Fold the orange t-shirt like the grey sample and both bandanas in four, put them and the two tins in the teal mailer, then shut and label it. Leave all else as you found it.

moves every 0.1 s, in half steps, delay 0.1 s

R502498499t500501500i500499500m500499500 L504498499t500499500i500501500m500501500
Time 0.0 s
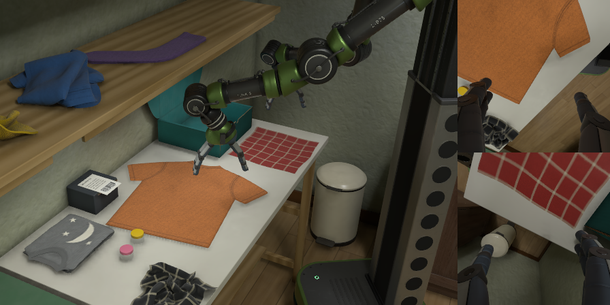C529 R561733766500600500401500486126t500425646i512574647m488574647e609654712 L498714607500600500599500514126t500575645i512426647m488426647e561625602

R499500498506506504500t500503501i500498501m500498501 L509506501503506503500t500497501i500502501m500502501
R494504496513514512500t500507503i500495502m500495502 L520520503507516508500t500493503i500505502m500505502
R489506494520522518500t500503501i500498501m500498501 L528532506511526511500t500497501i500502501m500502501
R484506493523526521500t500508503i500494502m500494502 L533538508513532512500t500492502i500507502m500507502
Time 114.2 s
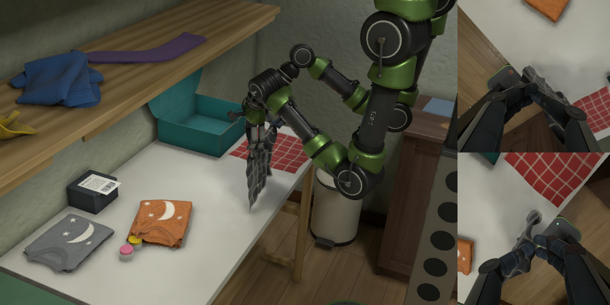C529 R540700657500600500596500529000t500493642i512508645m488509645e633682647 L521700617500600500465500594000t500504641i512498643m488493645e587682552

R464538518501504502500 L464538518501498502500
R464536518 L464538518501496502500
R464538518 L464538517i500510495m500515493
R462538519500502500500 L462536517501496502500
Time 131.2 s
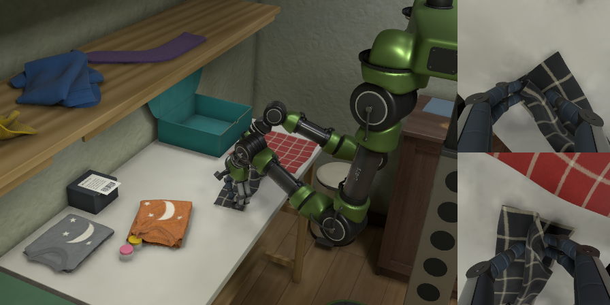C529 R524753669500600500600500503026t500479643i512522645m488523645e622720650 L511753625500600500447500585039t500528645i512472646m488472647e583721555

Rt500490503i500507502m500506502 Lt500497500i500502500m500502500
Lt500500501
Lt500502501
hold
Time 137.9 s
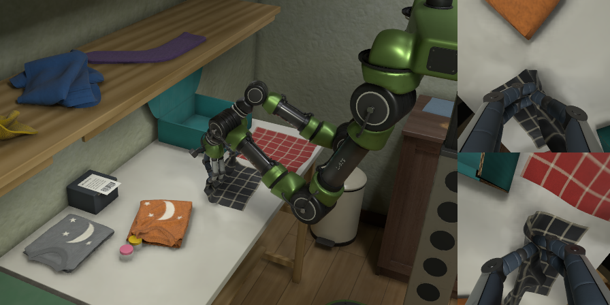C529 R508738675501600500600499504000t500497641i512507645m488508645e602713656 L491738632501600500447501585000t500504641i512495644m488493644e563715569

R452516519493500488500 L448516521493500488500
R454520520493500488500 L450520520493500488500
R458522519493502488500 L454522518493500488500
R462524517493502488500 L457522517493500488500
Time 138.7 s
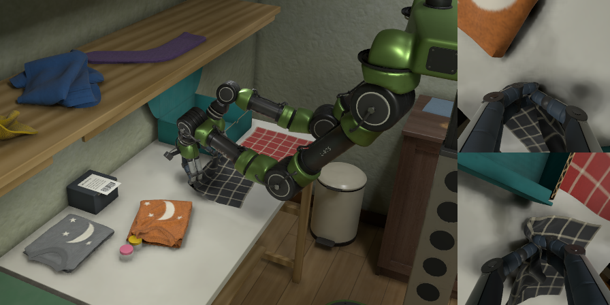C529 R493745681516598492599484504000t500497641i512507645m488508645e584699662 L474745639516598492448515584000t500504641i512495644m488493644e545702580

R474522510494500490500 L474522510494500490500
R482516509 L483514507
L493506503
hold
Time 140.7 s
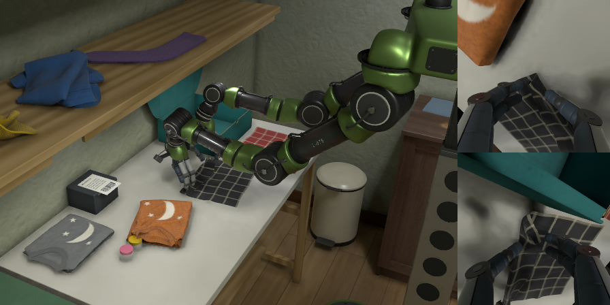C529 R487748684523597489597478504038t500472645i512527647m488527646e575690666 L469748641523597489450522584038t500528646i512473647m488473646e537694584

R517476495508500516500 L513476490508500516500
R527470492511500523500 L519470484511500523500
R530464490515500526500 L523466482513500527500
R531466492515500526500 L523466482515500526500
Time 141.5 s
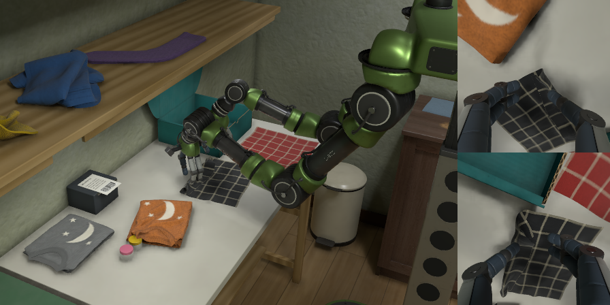C529 R493740682501600500600499503044t500469645i512530647m488530646e590705660 L473740637501600500447501585044t500531646i512470647m488470646e550707576

hold
L502500499
R504498499
hold
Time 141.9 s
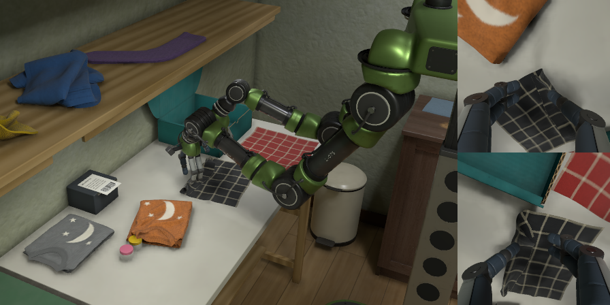C529 R493740682500600500600500503044t500469645i512530647m488530646e591706660 L473740637500600500447500585044t500531646i512470647m488470646e551708575

hold
hold
R503498501
hold
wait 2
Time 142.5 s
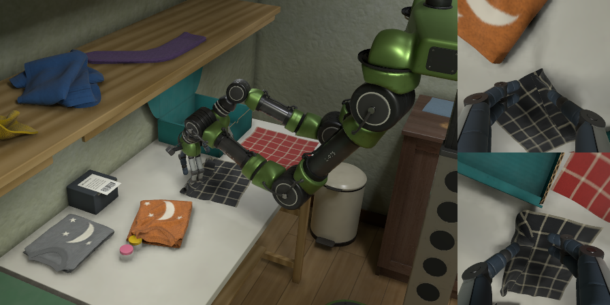C529 R493740682500600500600500503044t500469645i512530647m488530646e591706660 L473740637500600500447500585044t500531646i512470647m488470646e551708575

R511510506500502500500 L513510495500498500500t500499500i500501500
R520522513500504500500m500499500 L524522490500494500500
R527532519500506500500 L532532487500492500500t500496499i500504499m500503499
R528534521 L535534486500490500500t500499500i500502500m500502500
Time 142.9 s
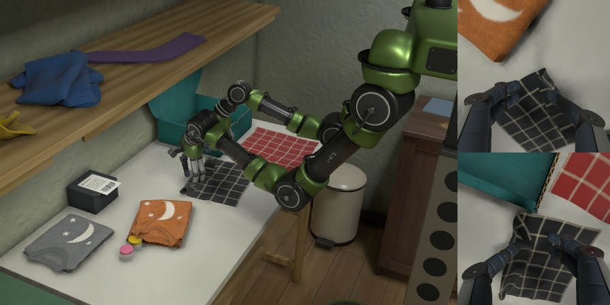C529 R495742684500600500600500502044t500469645i512530647m488530646e592706660 L475742636500600500446500584043t500530645i512471647m488470646e553709574

R528536521501506502500 L535536486500490500500t500497500i500503500m500502500
R528536521500506500500 L533536485500490500500t500501500i500499500
R520532513 L524532490i500499500
R511528506 L515528494500496500500t500501500i500499500
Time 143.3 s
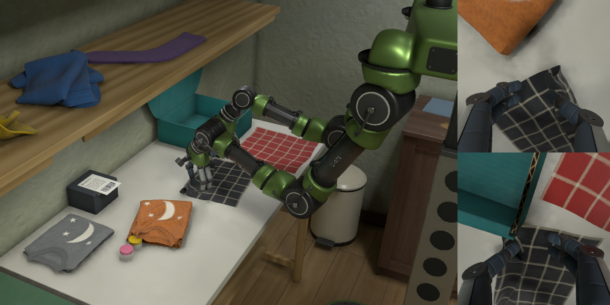C529 R499748688500600500600500498044t500469645i512530647m488529646e597709660 L480748634500600500441500581039t500529645i512473647m488472646e558712571

R505526502 L506524498
R503522501 L504524499
R502518499 L502518499
R502512499 L502514499
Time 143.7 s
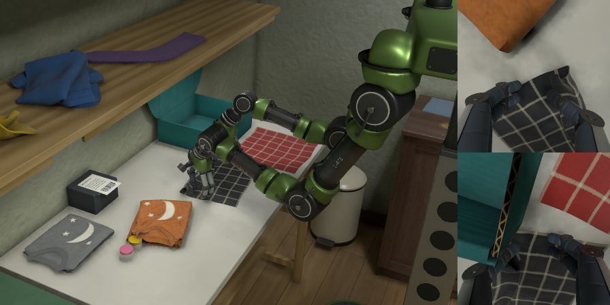C529 R500752688500600500600500498044t500469645i512530647m488529646e598710660 L481752634500600500440500580040t500529645i512472647m488472646e561714570

R502508499 L502508499
R502506499 L501506497
R502504499
hold
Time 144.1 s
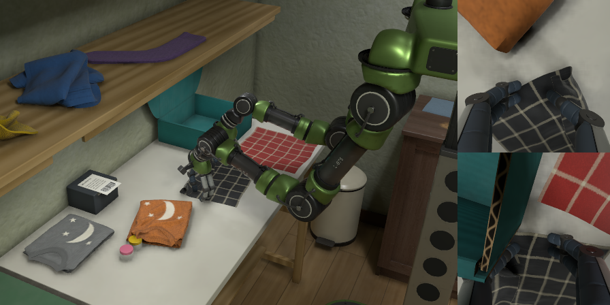C529 R500754688500600500600500498044t500469645i512530646m488529646e599710660 L481754634500600500440500580040t500529645i512472647m488472646e561714570

L502504499
Lm500499501
Rm500501500
hold
Rt500503500i500498500m500498500 Lt500497500i500502500m500502500
Rt500511498i500492499m500492499 Lt500490498i500508499m500507499
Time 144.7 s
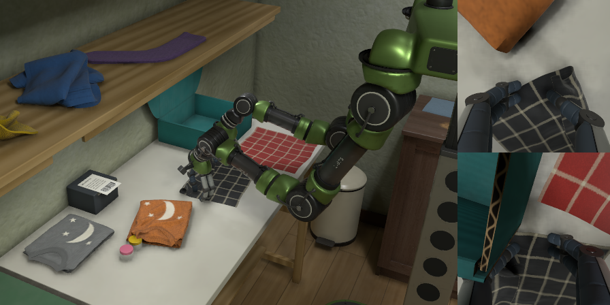C529 R500754688500600500600500498044t500469645i512530646m488529646e599710660 L481754634500600500440500580040t500529645i512472647m488473646e561714570

Rt500518495i500486497m500486497 Lt500484495i500513497m500512497
Rt500517494i500486496m500486496 Lt500485495i500512497m500512497
Rt500495502i500502501m500502501 Lt500490497i500509498m500509498
Lt500498501i500503500m500504501
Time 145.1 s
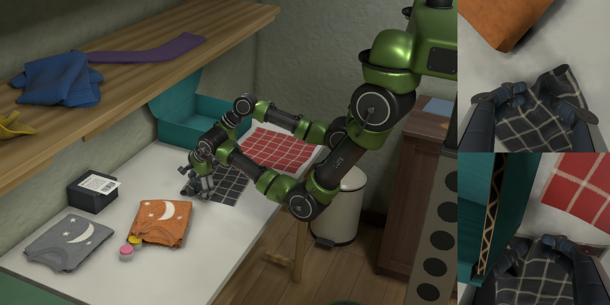C529 R500754688500600500600500498016t500485641i512518644m488518644e599710660 L481754634500600500440500580015t500515641i512483644m488482644e561714570

Lt500502503i500500501m500500502
Rm500505502 Lt500505503i500498502m500498502
Rt500496501i500503501 Lt500504502
Rt500496501i500503501m500503501 L500500500t500511503i500491502m500489503
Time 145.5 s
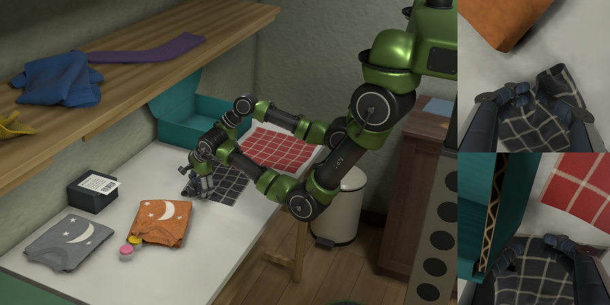C529 R500754688500600500600500498030t500476645i512524646m488523646e599710660 L481754634500600500440500580012t500514643i512485645m488486644e561714570

R502500499t500496501 L502500499t500509502i500490502m500487503
R502500499m500504501 Lt500509501i500489501m500487502
Rt500497501i500502501 Lt500506501i500492501m500489502
Lm500491501
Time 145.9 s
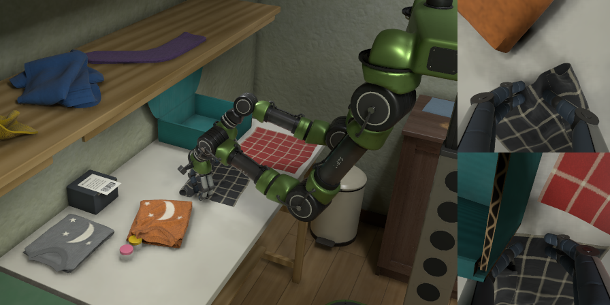C529 R500754688500600500600500498034t500474645i512525647m488524647e599710660 L481754634500600500440500580027t500523645i512478646m488479646e561714570

Lt500501500
Rt500498500 Lt500499500i500499500m500495501
hold
Lm500498501
Ri500501500m500501500 Li500501500m500499501
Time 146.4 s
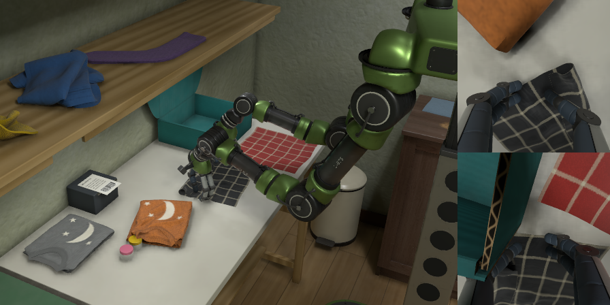C529 R500754688500600500600500498037t500472646i512525647m488526647e599710660 L481754634500600500440500580035t500525646i512473647m488473646e561714570

Rt500502500i500499500m500499500 Li500502500
R502502499t500511497i500492498m500492498 Lt500499500i500503500m500500501
R502504499t500519493i500485495m500485495 L501506497m500501501
Rt500523491i500481494m500481494
Rt500517493i500485495m500485495 Lm500501501
Rt500508498i500491498m500491498 Lm500502501
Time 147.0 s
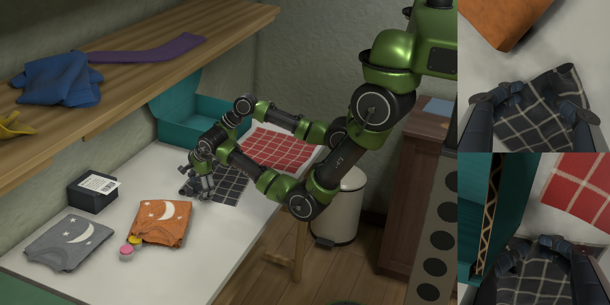C529 R500754688500600500600500498006t500489640i512512643m488513643e599710660 L481754634500600500440500580033t500525646i512476647m488473647e561714570

Rt500500502i500498501m500498501
Rt500496504i500502502m500502502 Lm500503501
Rt500494505i500503503m500503503
Rt500494504i500504503m500503503 Lm500503501
Rt500495503m500503502
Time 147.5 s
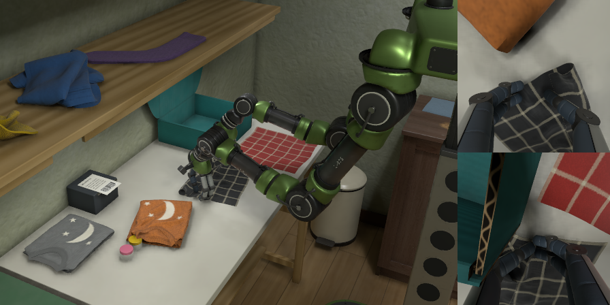C529 R500754688500600500600500498000t500494640i512507643m488508643e599710660 L481754634500600500440500580032t500525646i512476647m488474647e561714570

L502506499m500503500
hold
Rt500498501i500502501m500501501
Rt500497501m500501501
hold
Lt500501500
Rt500498501
Rm500502501
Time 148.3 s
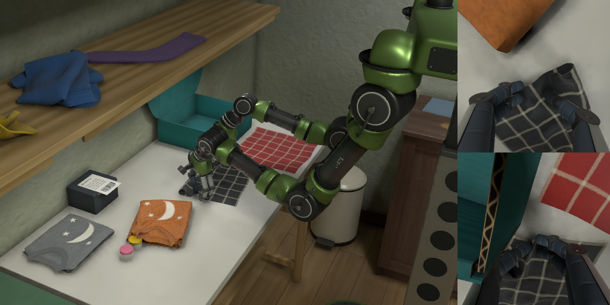C529 R500754688500600500600500498006t500488644i512511646m488511646e599710660 L481754634500600500440500580031t500524646i512476647m488477647e561714570

Lm500500501
hold
hold
hold
hold
hold
hold
Lm500499500
hold
hold
hold
hold
Lm500499501
hold
hold
hold
Li500501500
hold
hold
hold
Lm500498501
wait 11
Lm500497502
Ri500501501
Rt500497501i500503501m500503501
Rt500496501i500505501m500505501
Rt500495501i500506501
Rm500505500 Li500499500
Rt500496501i500505500m500505500
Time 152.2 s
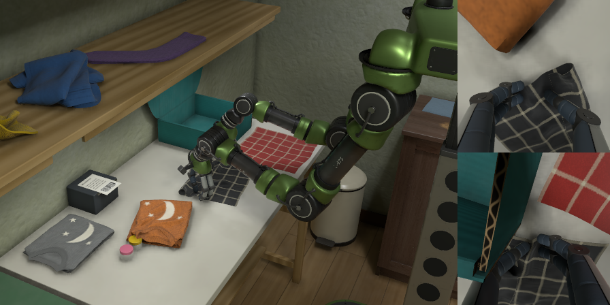C529 R500754688500600500600500498013t500484645i512514646m488514647e599710660 L481754634500600500440500580031t500525645i512477647m488476647e561714570

Lm500497501
Rt500496501m500501500
hold
Ri500499500m500499500
hold
Rt500497501
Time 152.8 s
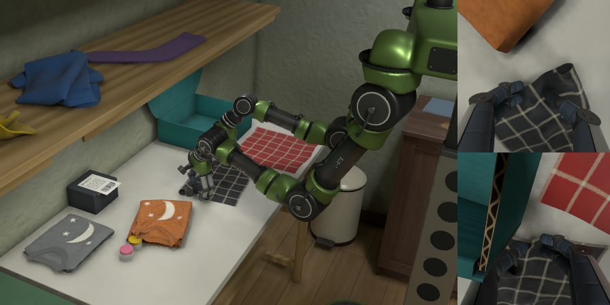C529 R500754688500600500600500498018t500482645i512517646m488517646e599710660 L481754634500600500440500580032t500525645i512476647m488476647e561714570

hold
hold
Rt500496501
hold
hold
Rt500497501
hold
hold
Rt500498501
hold
hold
hold
hold
Lm500496501
hold
Rt500498501
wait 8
Rt500499501
Lt500499500
hold
hold
hold
Rt500498501
Li500501500
hold
Lt500501500
hold
Rt500498500
hold
Lm500497502
hold
Rt500501500
Rt500509497i500493498m500493498
Rt500518492i500487495m500487495
Rt500521490i500484494m500483494
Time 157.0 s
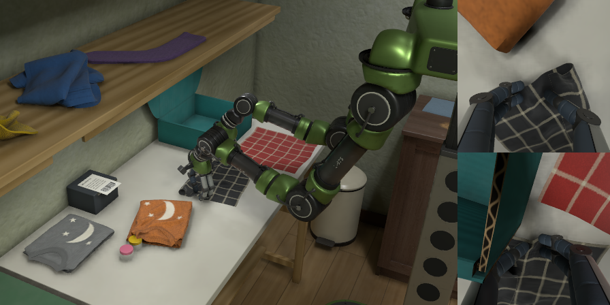C529 R500754688500600500600500498010t500487644i512514645m488514645e599710660 L481754634500600500440500580031t500525645i512477647m488476647e561714570

Rt500514494
Rt500506498i500494498m500494498
Rt500503500i500497500m500497500
Rt500500501i500499500m500499500
Rt500497502i500500501m500500501
Rt500496502i500501501m500501501 Lm500497501
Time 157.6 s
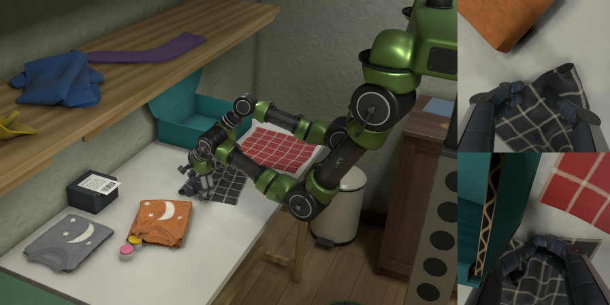C529 R500754688500600500600500498000t500495641i512508644m488507644e599710660 L481754634500600500440500580031t500525645i512477647m488476647e561714570

Rt500496502i500502501m500502501
Rt500497502i500502501
Rt500497501i500503501m500503501
Rt500497501
Rt500497501i500502501m500502501
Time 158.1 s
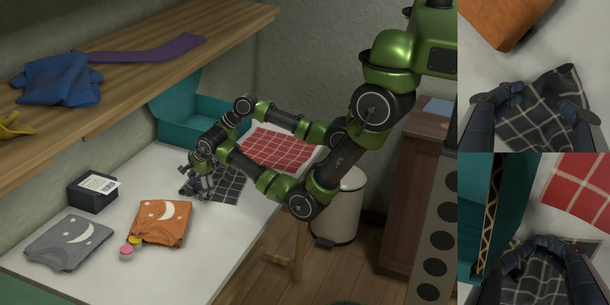C529 R500754688500600500600500498002t500490644i512510645m488509645e599710660 L481754634500600500440500580031t500525645i512477647m488476647e561714570

hold
Rt500498501
hold
hold
Ri500501501
Rm500502501
hold
hold
Lm500496501
Rt500499501
hold
hold
Rm500501500
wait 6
Lm500497501
hold
hold
Li500499500
hold
Lt500499500
hold
hold
Lm500497502
hold
hold
Lt500501500
hold
hold
hold
hold
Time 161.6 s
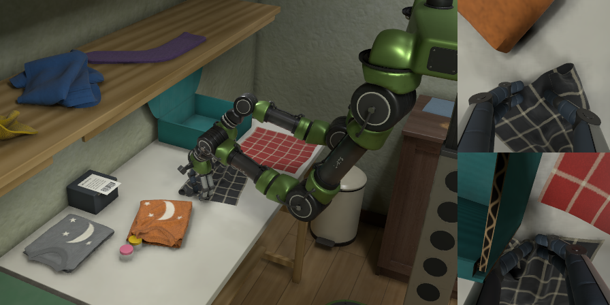C529 R500754688500600500600500498005t500489645i512511646m488511646e599710660 L481754634500600500440500580032t500525645i512476647m488476647e561714570

Rt500501500i500499500m500498500
Rt500504499i500497499m500496499
Rt500505498i500496499m500495499
Rt500503499i500497499m500497499
Ri500499500m500499500
Rt500499501i500501501
Rt500498501m500501501
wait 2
Ri500502501m500501501 Lm500496501
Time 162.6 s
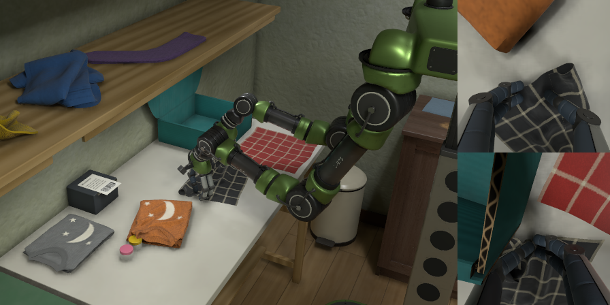C529 R500754688500600500600500498000t500491644i512508646m488507646e599710660 L481754634500600500440500580032t500525645i512476647m488476647e561714570

Rt500498501m500502501
hold
hold
hold
hold
hold
Lm500497501
hold
hold
hold
hold
hold
hold
hold
hold
Lt500499500
hold
Lm500497502
hold
hold
hold
Lt500501500
hold
hold
hold
hold
hold
hold
hold
Lm500496501
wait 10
Rt500501500i500499500m500499500
Rt500509496i500494497m500494497
Rt500516492i500488494m500488494
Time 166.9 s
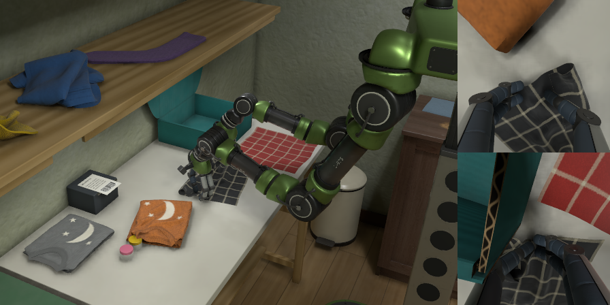C529 R500754688500600500600500498000t500492644i512508646m488507646e599710660 L481754634500600500440500580032t500525645i512476647m488476646e561714570

Rt500519490i500485493m500485493
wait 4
Rt500517490
hold
hold
Lm500497502
hold
R500500500
hold
Lm500497501
R500502500
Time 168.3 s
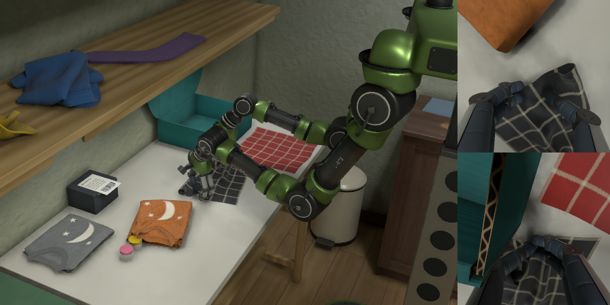C529 R500754688500600500600500498000t500495643i512505645m488505645e599710660 L481754634500600500440500580032t500525645i512476647m488476647e561714570

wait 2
R500492500 L502496499
R500482500 L502486499
R500472500 L502476499
R502468499 L502468499m500499500
R504466499 L502466499m500502499
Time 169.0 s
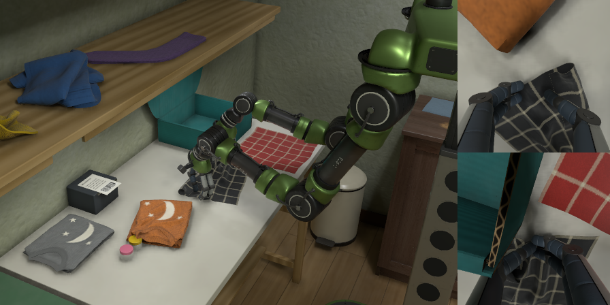C529 R500753688500600500600500498000t500495643i512505645m488505645e598710660 L481752634500600500440500580033t500525645i512476647m488474648e561714570

R504468499 L502468499
R502468499 L502468499
R500470500 L502470499
R500478500
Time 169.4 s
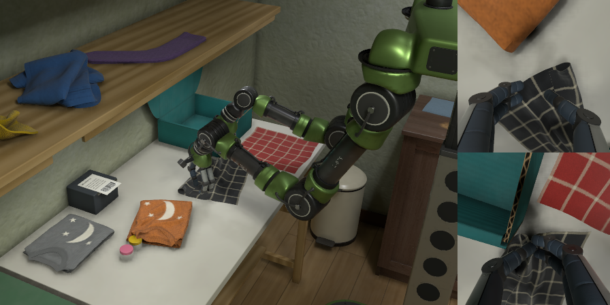C529 R500747688500600500600500498000t500495643i512505645m488505645e598709660 L481747634500600500440500580032t500525645i512476647m488476647e560713571

L502488499
hold
hold
hold
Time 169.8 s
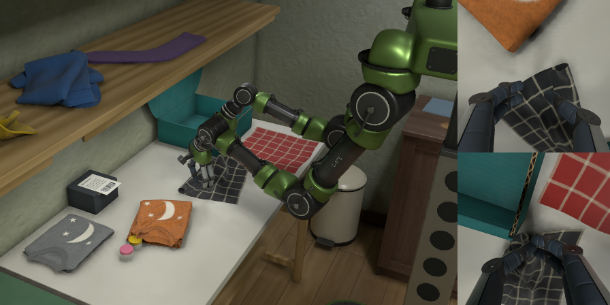C529 R500745688500600500600500498000t500495643i512505645m488505645e597709661 L481745634500600500440500580032t500525645i512476647m488476647e559713571

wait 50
L504510505500498500500t500495500i500505500m500505500
L507524512500496500500t500504500i500496500m500496500
L509534518500494500500
L509536518t500504500i500496500m500496500
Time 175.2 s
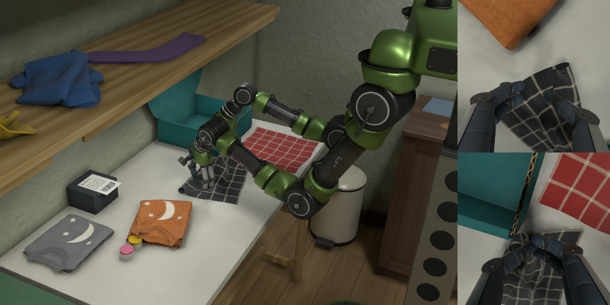C529 R500745688500600500600500498000t500495643i512505645m488505645e597709661 L482747635500600500439500579032t500525645i512476647m488476647e560713571

L508532514500496500500t500502500i500498500
L506526509t500499500i500501500
L504520505
L503518503
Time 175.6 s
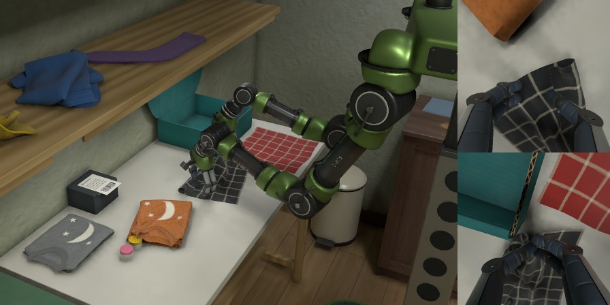C529 R500745688500600500600500498000t500495643i512505645m488505645e597709661 L483752638500600500437500578038t500528645i512473647m488473647e561713572

L503512501
hold
Li500499500
hold
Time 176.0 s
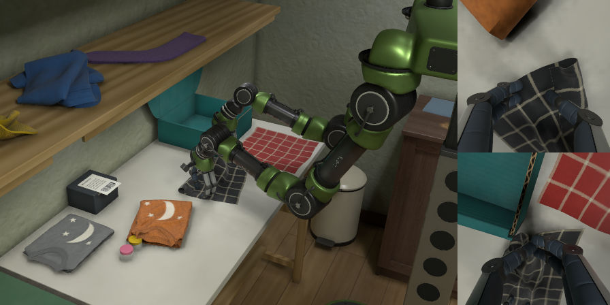C529 R500745688500600500600500498000t500495643i512505645m488505645e597709661 L483754638500600500437500578036t500527645i512474646m488473647e561713572

Lm500501500
Lt500501500
Lt500497500i500502500m500502500
Lt500490497i500507498m500508498
Lt500483495i500512497m500513497
Lt500484495i500513497m500513497
Lt500486495i500512497m500512497
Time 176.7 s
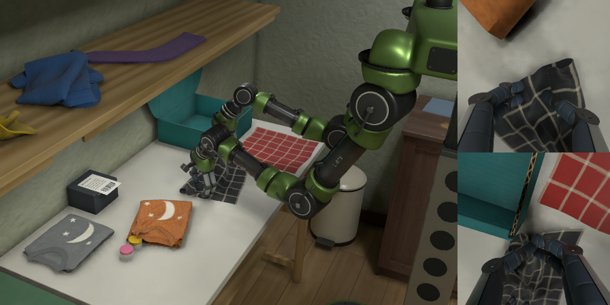C529 R500745688500600500600500498000t500495643i512505645m488505645e597709661 L483754638500600500437500578021t500518643i512480645m488479645e561713572

Lt500494499i500507499m500507499
Li500504500
Lt500503503i500500502m500500502
hold
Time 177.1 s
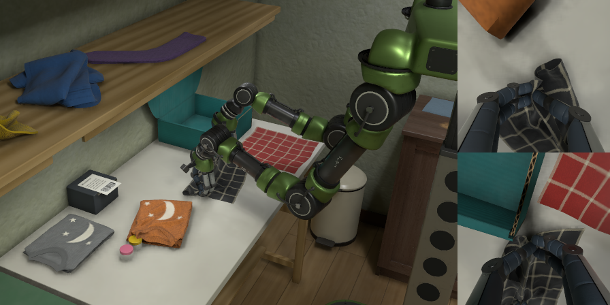C529 R500745688500600500600500498000t500495643i512505645m488505645e597709661 L483754638500600500437500578000t500507640i512490643m488490643e561713572

Lt500503502i500499501m500499501
Lt500497500i500502500m500502500
Lt500496499i500503500m500503500
Lt500490496i500508498m500508498
Lt500487494i500510496m500511496
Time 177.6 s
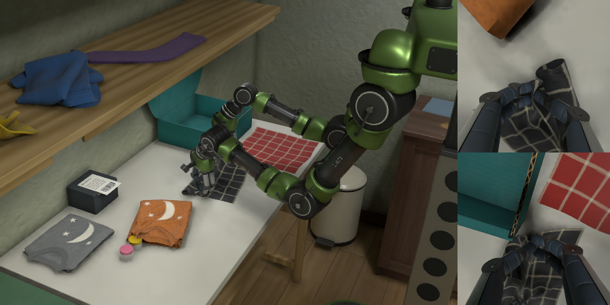C529 R500745688500600500600500498000t500495643i512505645m488505645e597709661 L483754638500600500437500578000t500508642i512491644m488490644e561713572

Lt500485493i500512495m500512495
L502498499t500484492m500513495
Li500512495
Li500513495m500513494
hold
Lm500513494
hold
Li500513494
Lt500483491
Lm500514494
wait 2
R503494497 L502486499
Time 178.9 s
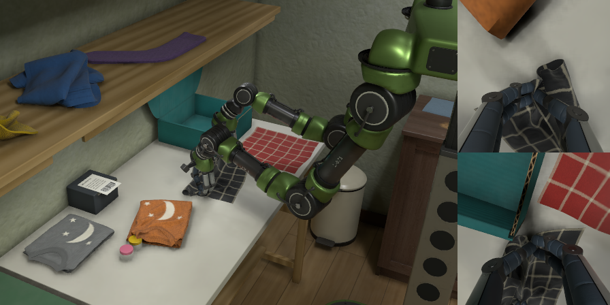C529 R500745688500600500600500498000t500495643i512505645m488505645e597709661 L483754638500600500437500578000t500507643i512492645m488491645e561713572

R505492496 L502474499
R505488496 L504464499
R507488495 L505462496
R507484495 L507460495
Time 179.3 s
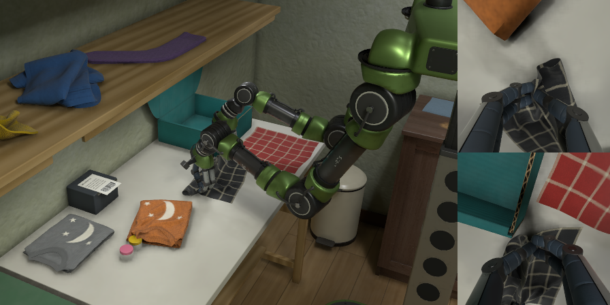C529 R500744688500600500600500498000t500495643i512505645m488505645e597709661 L483750638500600500437500578000t500507643i512492645m488491645e561713572

R507480495 L507458495
R507472495501500504500 L509454494501502504500
R506466493501498508500 L512452493501502508500
R506460493502498510500 L516448492502502510500
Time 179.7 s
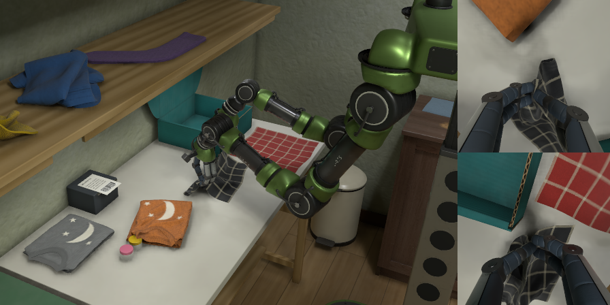C529 R501740687499600500600501498000t500495643i512505645m488505645e597709660 L484743637499600500438499578000t500507643i512492645m488491645e560713572

R506454493503498512500 L518446491503502512500
R507452495503498512500 L520444490503504512500
R508452493503498512500 L520444490503504512500
R508450493503498512500 L520444490503504512500
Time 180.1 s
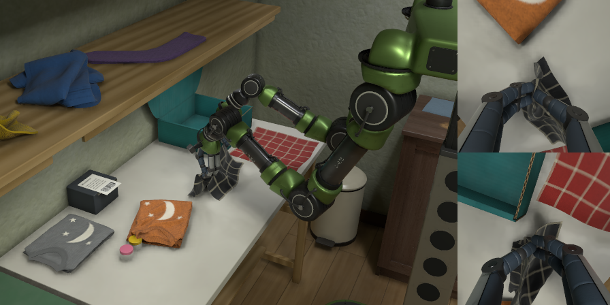C529 R502733687492600502600508499000t500495643i512505645m488505645e599710660 L487735636492600502439494579000t500507643i512492645m488491645e563714571

R508450493503498512500 L520444490503502512500
R506448493503498512500 L519444488503502512500
R506450493504498511500 L519444488503502512500
R506450493504498511500 L519444488503504512500
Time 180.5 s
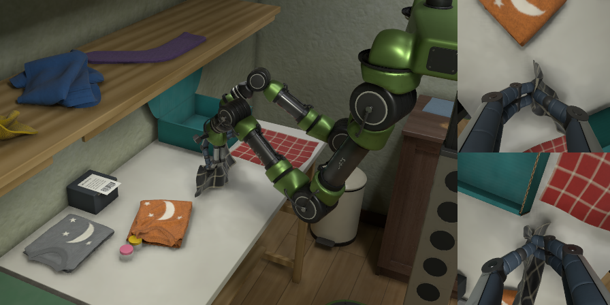C529 R502726686486599503599514500000t500495643i512505645m488506645e601711659 L489727635486599503441489580000t500507643i512492645m488491645e565715570

R508452493503498512500 L520448490502504510500
R507466495 L514462492501502508500
hold
R502494499
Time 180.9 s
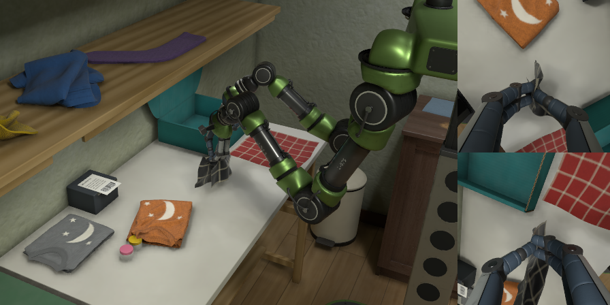C529 R503718685480598504598520502000t500495643i512505645m488506645e602712659 L492718633480598505443484581000t500507643i512492645m488491645e566716570

hold
hold
L502498499
hold
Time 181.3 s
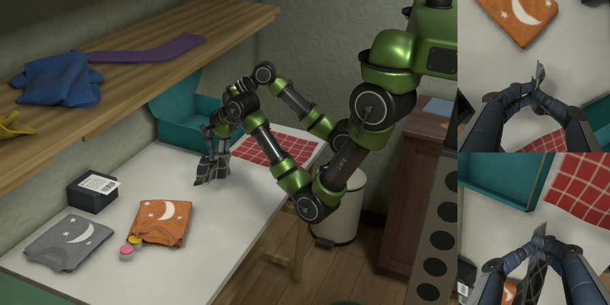C529 R503718685480598504598520502000t500495643i512505645m488506645e601712659 L492718633480598505443484581000t500507642i512493644m488491645e567716570

hold
hold
R502498499
hold
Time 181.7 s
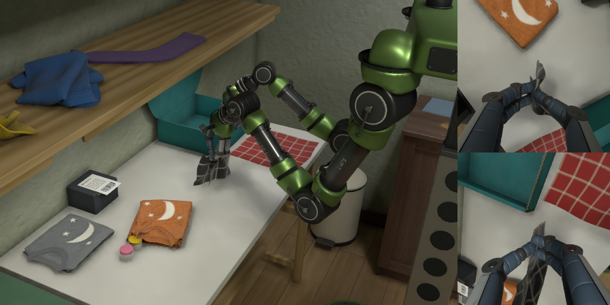C529 R503718685480598504598520502000t500495643i512505645m488506645e601712659 L492718633480598505443484581000t500507642i512493644m488491645e567716570

hold
hold
hold
hold
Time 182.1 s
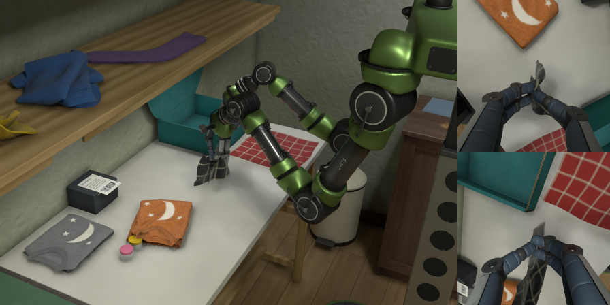C529 R503718685480598504598520502000t500495643i512505645m488506645e601712659 L492718633480598505443484581000t500507642i512493644m488491645e566716570

hold
hold
hold
hold
